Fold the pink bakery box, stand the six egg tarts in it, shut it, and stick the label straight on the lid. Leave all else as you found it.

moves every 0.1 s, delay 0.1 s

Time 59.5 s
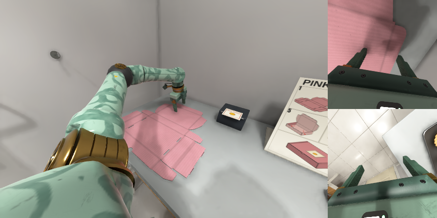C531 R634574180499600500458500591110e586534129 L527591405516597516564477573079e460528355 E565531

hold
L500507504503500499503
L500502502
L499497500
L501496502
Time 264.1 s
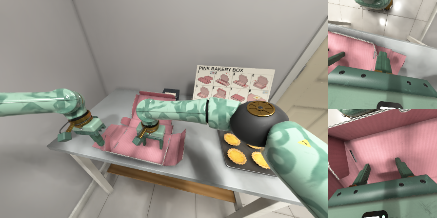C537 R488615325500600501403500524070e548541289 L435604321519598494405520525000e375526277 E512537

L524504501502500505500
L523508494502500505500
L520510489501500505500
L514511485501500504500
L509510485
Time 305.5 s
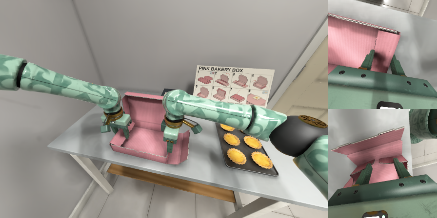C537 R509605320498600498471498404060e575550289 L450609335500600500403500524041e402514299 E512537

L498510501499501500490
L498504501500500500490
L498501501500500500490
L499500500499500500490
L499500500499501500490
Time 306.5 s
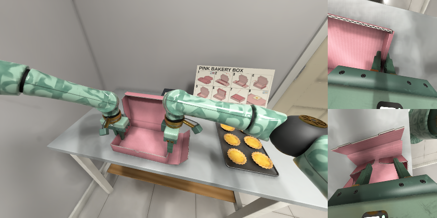C537 R509605320498600498471498404060e575550288 L448613335500600499403500525010e401517299 E512537

hold
hold
hold
L503500499500501499507
hold
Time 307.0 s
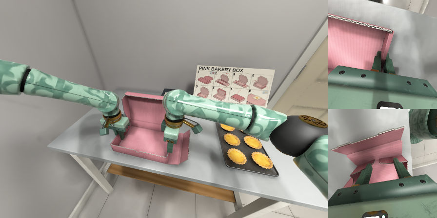C537 R509605320498600498471498404060e575550288 L447613335500600499403500525009e401516300 E512537

hold
L502503500
L501506500
L500507500
hold
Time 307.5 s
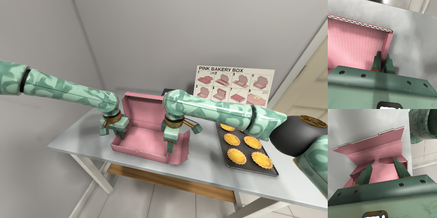C537 R509605320498600498471498404060e575550289 L447614336500600500403500525009e401517300 E512537

L500506500499500500500
hold
hold
L501505500499500500521
L501504500
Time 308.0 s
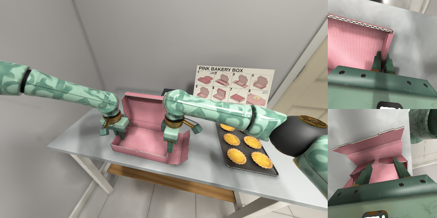C537 R509605320498600498471498404060e575550289 L447614336500600499403500525009e401517300 E512537

hold
L499497501
L500485501e494495494
L501472500
L501464501
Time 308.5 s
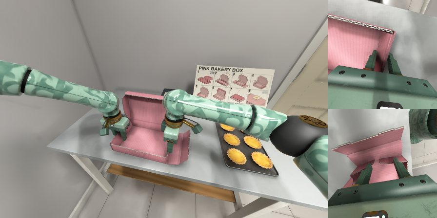C537 R509605320498600498472497404060e575550288 L447613335500600499403500525030e401517299 E512537

L500465501
L499478501
hold
hold
hold
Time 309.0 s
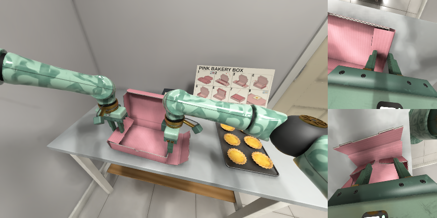C537 R509605320498600498472497404061e575550288 L448600335500600499403500525030e399510295 E512537

hold
L487487504500500500492
L472476508500500500490
L462478510
L459488511
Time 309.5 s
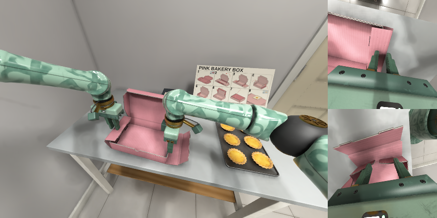C537 R509605320498600498472497404061e575550288 L442595337500600499403500525020e395509291 E512537

L457497512e477514486
L458501511e480516489
L472503507e488510493
L489502503e497501497
Le500500500
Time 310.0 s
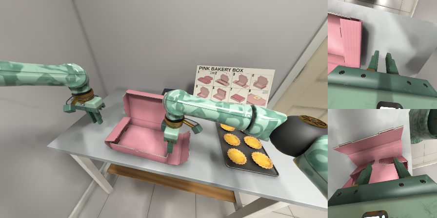C537 R509605320498600498472498404061e575550288 L423592342501600499403501525020e385515285 E512537

hold
hold
L502512502
L505524502500501500500
L506530503
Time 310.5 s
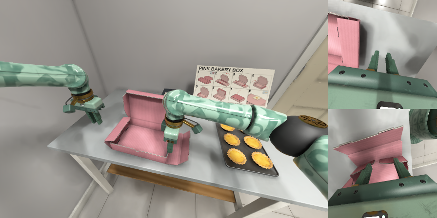C537 R509605320498600498472498404061e575550288 L423594342500600499403500525020e386515286 E512537

L508527502500500499514
L514517499499500495500
L521506496498500490529
L525497494497500486500
L527494494496500483514
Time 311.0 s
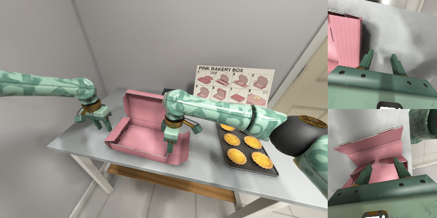C537 R509605320498600498472498404061e575550288 L429604342507600497404507525055e387520290 E512537

L527497494495500481500
L526501494495500481500
L525503493497500487503
L527503493498501493500
L522502495
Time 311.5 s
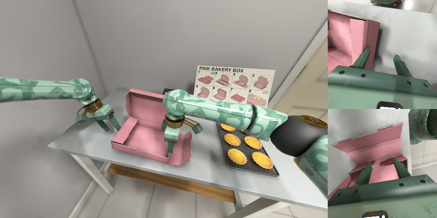C537 R510605320499600498472497404061e576550288 L441603339534593490410536523067e385525289 E512537

hold
hold
hold
hold
hold
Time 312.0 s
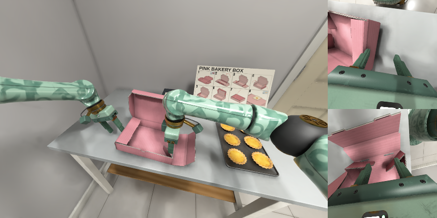C537 R510605320499600497473497404064e575550289 L444604338536593490410537523067e386525290 E512537

hold
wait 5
L502501499
L497500500
L493499501
L491498502
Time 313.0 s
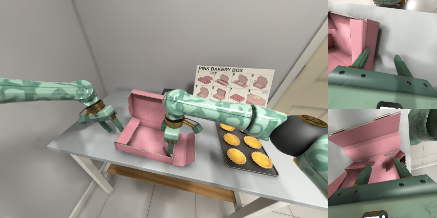C537 R509605320499600497473497404063e575550289 L443604338536593490410538523069e385525289 E512537

L493499503
L497500502
hold
hold
R501509501499501500500
R501508501497501500500
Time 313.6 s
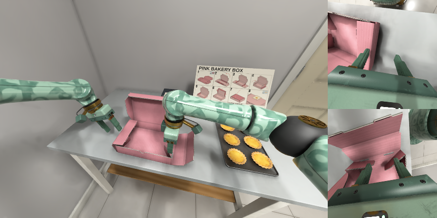C537 R509605320498600498473497404062e575550288 L441603339537592489411538524070e384525289 E512537

R501507501497501500500
hold
hold
hold
R501508501 L512500493500499500482
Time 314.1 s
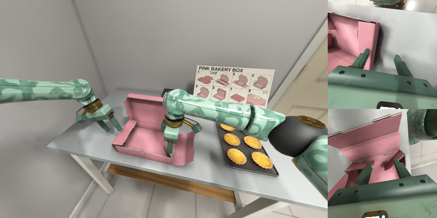C537 R509605319498600494472494404061e574550289 L441603339537592489411538524070e384525288 E512537

R501509501 L524500487500498500472
R502509501 L527501488e505496504
L523503493e508499508
L519506496500500502500e509499509
R502509502500500499500 L517507496501500505500e515493512
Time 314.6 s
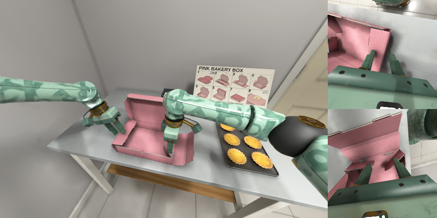C537 R509605319497600494472494404061e574550289 L450603334536593490410538522042e386524290 E512537

L512508497503500513500
L506508499505500520500
L502507501505500523500e537475517
L500507501505500521500e534485516
L499510501503500513500e518499511
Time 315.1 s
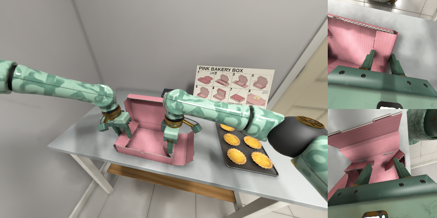C537 R509606320497600494473493404061e574551289 L455607333512599496404512524042e399515298 E512537

L499513501501500505495e504510507
L497514501
L498513502500500500488
L498508502
L497504501500500500487
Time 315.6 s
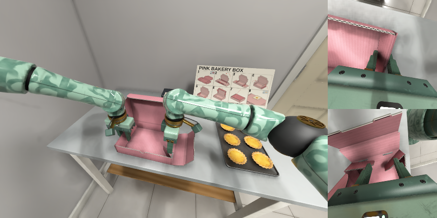C537 R509605319497600494473493404061e574550289 L454612333500600499403500524026e404516301 E512537

L496501502
L498500501499500499493
L497500501499500500493
L497500501500500500495
L498500501500500500495
